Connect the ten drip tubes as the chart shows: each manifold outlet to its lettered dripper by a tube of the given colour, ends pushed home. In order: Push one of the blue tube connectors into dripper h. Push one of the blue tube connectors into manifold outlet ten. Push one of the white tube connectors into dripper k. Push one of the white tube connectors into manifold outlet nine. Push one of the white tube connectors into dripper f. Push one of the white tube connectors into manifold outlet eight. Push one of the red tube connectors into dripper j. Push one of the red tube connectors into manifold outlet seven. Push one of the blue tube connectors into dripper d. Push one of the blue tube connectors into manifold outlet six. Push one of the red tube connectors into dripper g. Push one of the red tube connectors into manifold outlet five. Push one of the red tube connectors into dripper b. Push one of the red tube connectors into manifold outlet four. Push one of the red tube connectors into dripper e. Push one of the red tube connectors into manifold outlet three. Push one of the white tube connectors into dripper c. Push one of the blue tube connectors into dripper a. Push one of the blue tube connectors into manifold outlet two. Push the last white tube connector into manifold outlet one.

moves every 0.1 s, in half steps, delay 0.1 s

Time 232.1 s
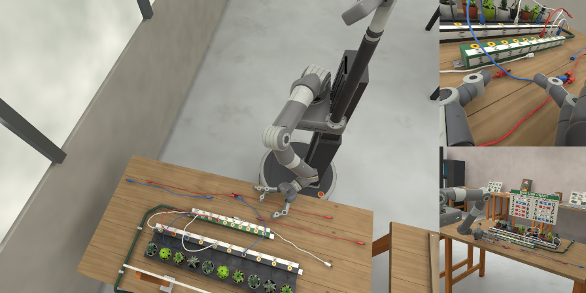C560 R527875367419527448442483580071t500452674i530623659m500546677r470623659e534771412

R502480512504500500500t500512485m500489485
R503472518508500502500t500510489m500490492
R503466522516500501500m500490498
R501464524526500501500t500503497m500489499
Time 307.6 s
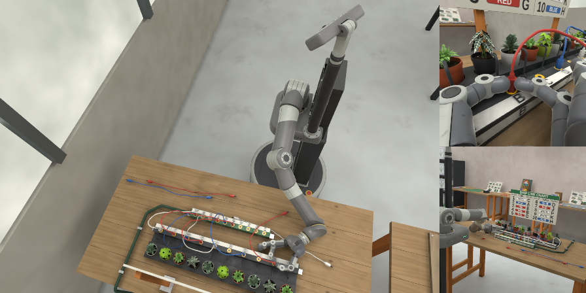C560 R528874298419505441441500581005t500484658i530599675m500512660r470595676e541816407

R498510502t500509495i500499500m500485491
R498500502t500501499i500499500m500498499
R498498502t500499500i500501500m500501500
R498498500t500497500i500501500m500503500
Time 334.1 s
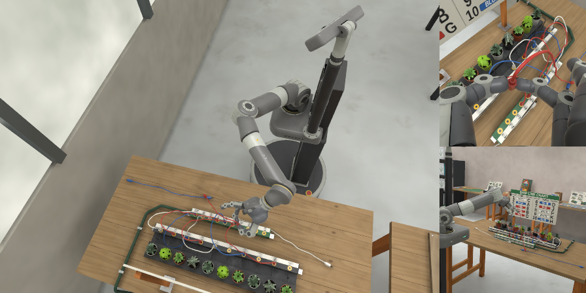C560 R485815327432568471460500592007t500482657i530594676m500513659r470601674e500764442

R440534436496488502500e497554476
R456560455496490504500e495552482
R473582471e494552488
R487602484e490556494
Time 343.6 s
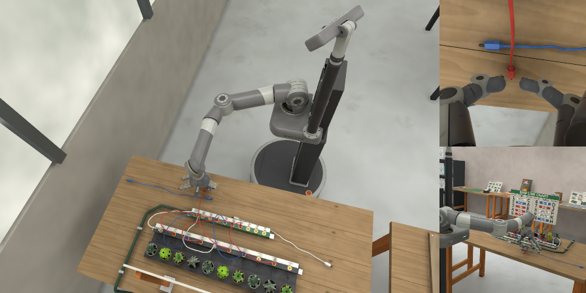C560 R438876399500600500402500519020t500477658i530625657m500520660r470625657e474808491

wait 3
R500500500
hold
hold
R500506500490498502500
R502514500480496505500
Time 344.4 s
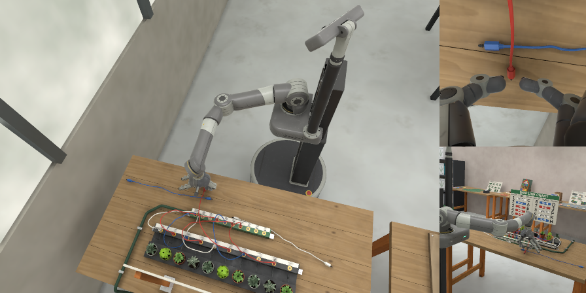C560 R438877398500600499402500519020t500477658i530625657m500520660r470625657e474808491

R500520502468494509500e509564576
R502524502460492509500e519588591
R502526502466494507500e523580573
R500524500478496507500e520556543
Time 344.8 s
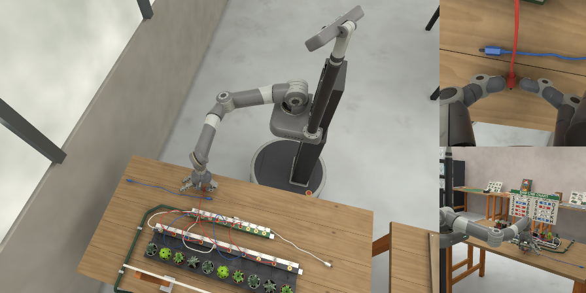C560 R438882398494596473401498514020t500477658i530625657m500520660r470625657e477824509

R500520498e513534520
R500514500t500504500m500496500
Rt500505500m500495500
R500502500
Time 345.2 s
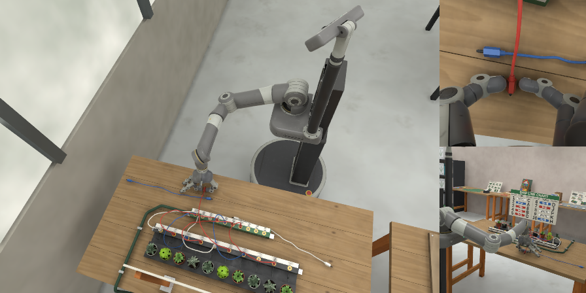C560 R438885398493595469401497513017t500479658i530625657m500519660r470625657e478829511

Rt500504500m500495500
Rt500503500m500495500
Rt500501499i500499501m500496498r500499501
Ri500497502r500497503
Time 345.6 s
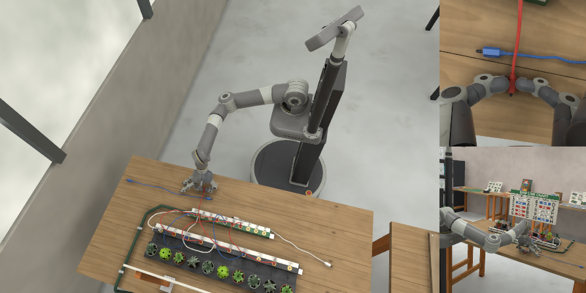C560 R438885398493595469401497513008t500483658i530625657m500514660r470625657e478829511

Rt500503498i500496503m500495497r500496503
Rt500504498i500495504m500495498r500496503
Ri500494505m500494498r500497503
Rt500505498r500494504
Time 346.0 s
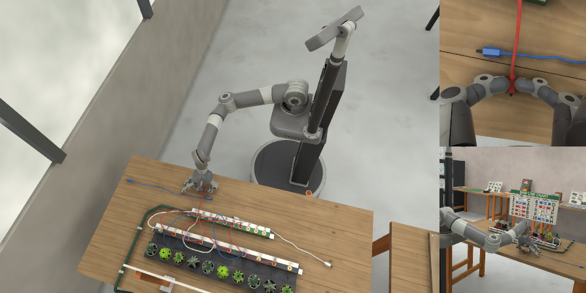C560 R438885398493595469401497513007t500483657i530619662m500513660r470620661e478829511

Ri500495504m500492497r500494505
Rt500506498i500496503m500491496
Rt500506497m500490495r500496503
Rt500507496i500497502m500489494
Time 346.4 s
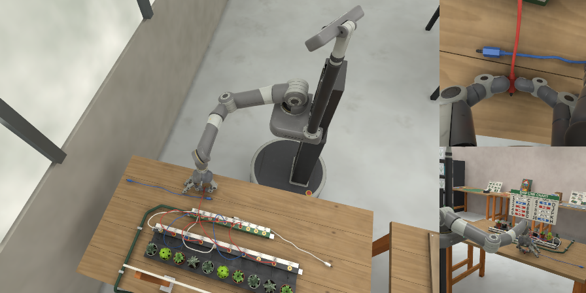C560 R438885398493595469401497513006t500483658i530614665m500513660r470616664e478829511

hold
Rt500508496i500497502m500488493r500496503
R500496500498502500500i500497502m500487493r500495504
R502490500
R504476498498506504500t500509495i500497502m500486492r500497502
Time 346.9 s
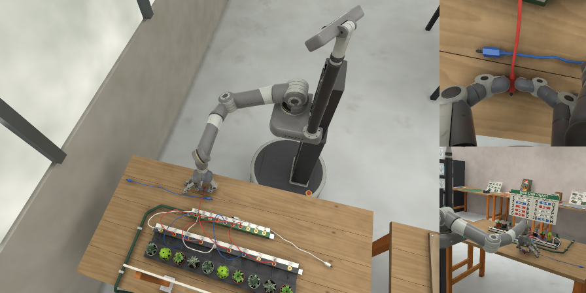C560 R438885398492595469401496514006t500484658i530610668m500513660r470613666e478828512

R506458496498514510500t500510495m500485491
R514436490499520518500e492464508
R521416483497524522500t500510494i500497501m500483490r500498501e488450498
R531404475495528526500t500511494i500497502r500497502e486436492
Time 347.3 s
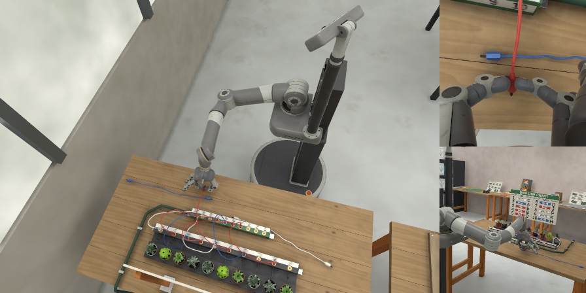C560 R439876397482593469403489523006t500484658i530608669m500513660r470611668e477823513

R535398471495530528500t500511493m500482489r500496502e483418477
R537396467493530528500t500512493i500498501m500481488r500496502e485410465
R541398463491528528500i500497501r500496502e488410450
R547408460489528528500i500497501m500480487r500496502e496412436
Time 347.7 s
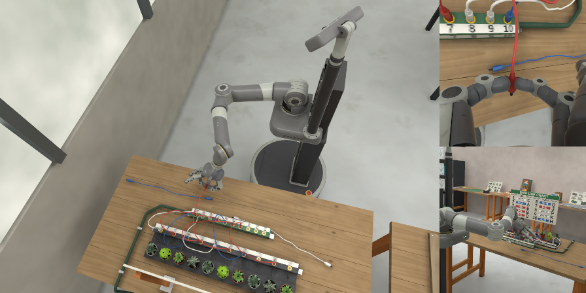C560 R446854391456585471415471545006t500484658i530605671m500513660r470606670e474806509

R557422456489528528500t500513492i500498501m500479487e501410424
R570446450485524529500i500498501m500478486r500497502e509420410
R582462443481522529500e517426399
R592476441477516525500t500514491i500498501m500477485r500497502e522446395
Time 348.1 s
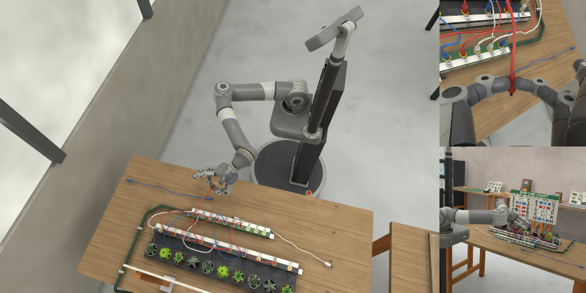C560 R461835380431568475436460566006t500484658i530602673m500513660r470602673e475784487

R598488437473510523500t500515491i500498502e526464395
R596498437467504521500i500497502m500476484r500497501e527484403
R588508437463500519500e527504409
R574528437461496517500t500516490i500497501m500475483r500497501e525532415
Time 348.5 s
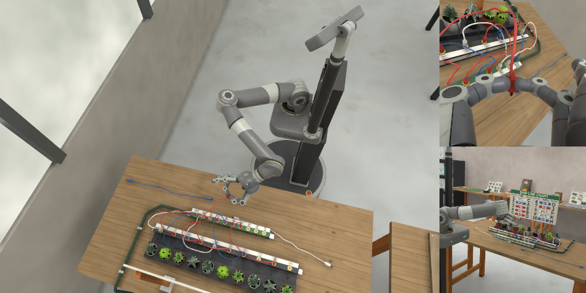C560 R481832366419548466447467578005t500484658i530599674m500513660r470599674e481780465

R562548436459492517500t500516489i500497501m500474482e523556421
R546570434459492517500e522574429
R536584437461490515500i500498501r500498501e526588435
R528588443464490513500e526584443
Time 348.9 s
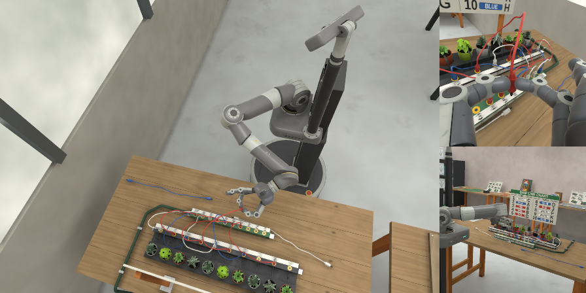C560 R494844351416525451447486583005t500484658i530596675m500513660r470597675e487795449

R520584451468490511500
R515574465478492509500
R509566480486494504500
R502550490
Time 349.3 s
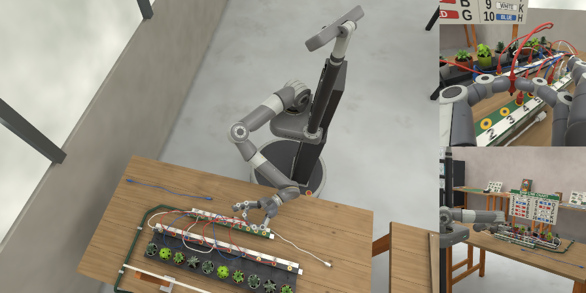C560 R498859341418508443443498582005t500484658i530595676m500513660r470596676e492807441

R498536498498498500500
R498526502
R498516502
R500508500
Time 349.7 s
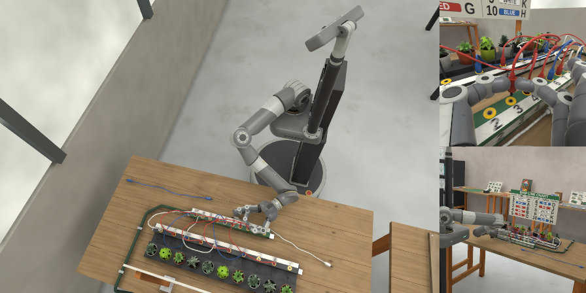C560 R499868340419506442442500581005t500484658i530595676m500513660r470596676e494813439

hold
R500500502
hold
hold
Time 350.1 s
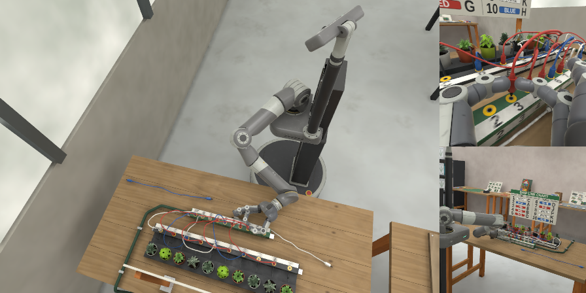C560 R499869340419506442442500581005t500484658i530595676m500513660r470596676e494813439

hold
hold
R500502500
R500506500
R500510500
